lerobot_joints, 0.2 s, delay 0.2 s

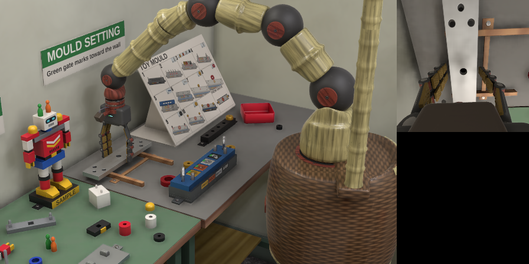R joints 17 43 29 61 0 46 95, 713 -203 38, 0 0 -100, -93 37 0, 80. Torso joints 342. Base. Camera 149 1698 1017, 14 -90 -42, -99 -15 0
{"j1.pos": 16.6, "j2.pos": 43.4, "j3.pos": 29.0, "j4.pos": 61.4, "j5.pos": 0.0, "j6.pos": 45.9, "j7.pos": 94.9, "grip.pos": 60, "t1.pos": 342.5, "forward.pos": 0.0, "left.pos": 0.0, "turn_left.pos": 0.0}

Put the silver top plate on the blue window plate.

{"j1.pos": 16.6, "j2.pos": 43.3, "j3.pos": 29.1, "j4.pos": 61.5, "j5.pos": 0.0, "j6.pos": 45.8, "j7.pos": 94.8, "grip.pos": 42, "t1.pos": 342.5, "forward.pos": 0.1, "left.pos": -0.2, "turn_left.pos": 0.0}
